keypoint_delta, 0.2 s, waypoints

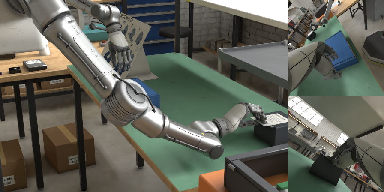R 375 617 1413, 82 46 34, 43 -89 17, 0, tips 18 46 133, 27 58 136, 6 59 134, -11 57 131. L -123 559 1887, -4 100 8, -51 -9 85, 49, tips 13 -18 134, 25 -84 135, 6 -84 135, -12 -85 132. Base. Camera 1477, -1 35 94, 100 2 0

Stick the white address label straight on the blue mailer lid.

R499498498498504500498504500t503529485i494479490m500493497r500494498 L502499501499501494495500502t500500500i500500500m500500500r500500500 B500500500
